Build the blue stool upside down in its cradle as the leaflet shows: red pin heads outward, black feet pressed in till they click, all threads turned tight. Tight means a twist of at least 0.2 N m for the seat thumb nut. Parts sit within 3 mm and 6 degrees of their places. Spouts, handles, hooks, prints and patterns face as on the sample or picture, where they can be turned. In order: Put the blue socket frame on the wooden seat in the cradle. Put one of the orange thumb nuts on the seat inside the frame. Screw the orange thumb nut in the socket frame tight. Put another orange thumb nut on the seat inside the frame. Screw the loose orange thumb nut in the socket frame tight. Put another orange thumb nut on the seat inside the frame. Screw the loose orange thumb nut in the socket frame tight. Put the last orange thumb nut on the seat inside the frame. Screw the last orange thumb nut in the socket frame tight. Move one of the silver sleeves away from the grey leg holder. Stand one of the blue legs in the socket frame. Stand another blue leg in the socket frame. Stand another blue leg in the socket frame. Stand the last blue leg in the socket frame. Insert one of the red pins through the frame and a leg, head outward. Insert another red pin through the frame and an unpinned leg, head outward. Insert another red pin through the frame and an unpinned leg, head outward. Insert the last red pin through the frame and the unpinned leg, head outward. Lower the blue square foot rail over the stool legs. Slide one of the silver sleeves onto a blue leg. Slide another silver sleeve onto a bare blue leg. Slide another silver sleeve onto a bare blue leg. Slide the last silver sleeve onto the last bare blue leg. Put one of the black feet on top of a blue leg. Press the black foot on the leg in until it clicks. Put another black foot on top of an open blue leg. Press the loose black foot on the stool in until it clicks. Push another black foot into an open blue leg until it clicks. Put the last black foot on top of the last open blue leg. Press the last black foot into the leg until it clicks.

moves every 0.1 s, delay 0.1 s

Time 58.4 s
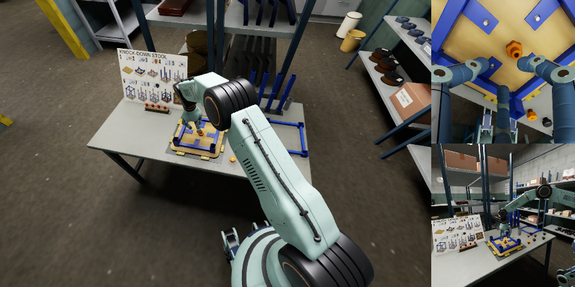C557 R476668387510599503599489503041t500471647i525514647m475514647e508561320

R509502493
R503501497
hold
hold
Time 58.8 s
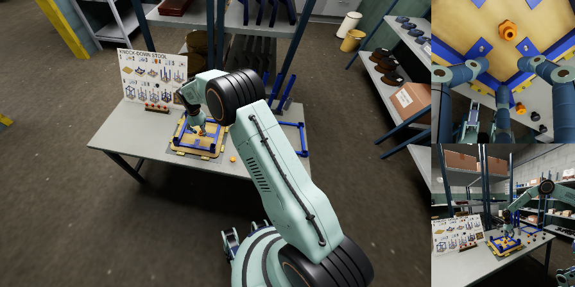C557 R479669383513599504599486508041t500471647i525514647m475514647e508559319

B501501500
B507505500
B517512500
B529521500
B537527500
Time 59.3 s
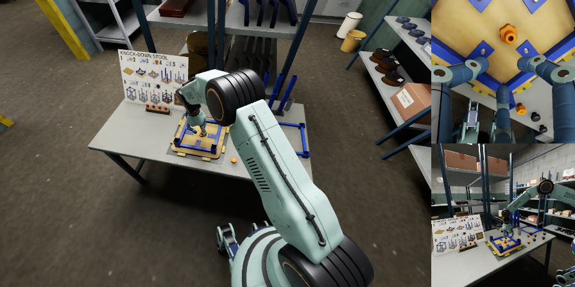C556 R479668384513599504599487508041t500471647i525514647m475514647e506559321

B539528500
B535525500
B528520500
B516512500
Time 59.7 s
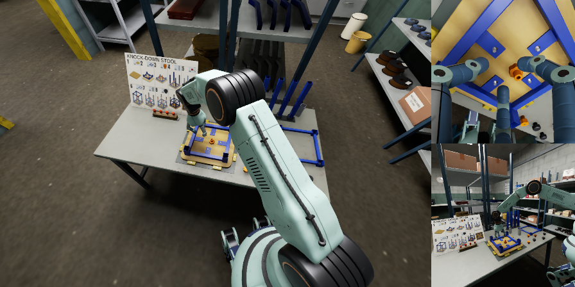C557 R480669383513599504599486508041t500471647i525514647m475514647e508559320

hold
hold
hold
hold
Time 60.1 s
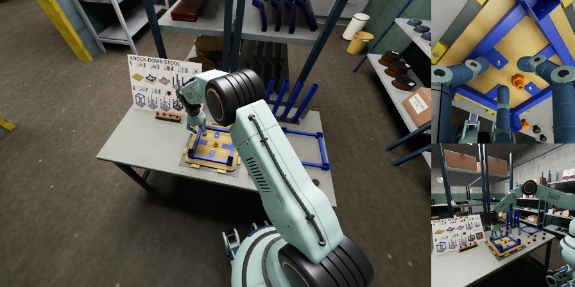C556 R479669384513599504599486508041t500471647i525514647m475514647e508559319

hold
hold
hold
hold
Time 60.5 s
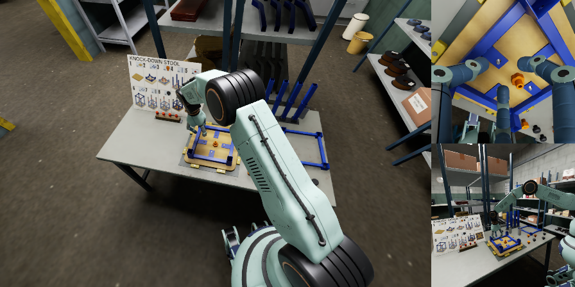C557 R479669384513599504599486508041t500471647i525514647m475514647e508559319

hold
R509502493500496498500
R520505485500492496500
R530509480500489494500
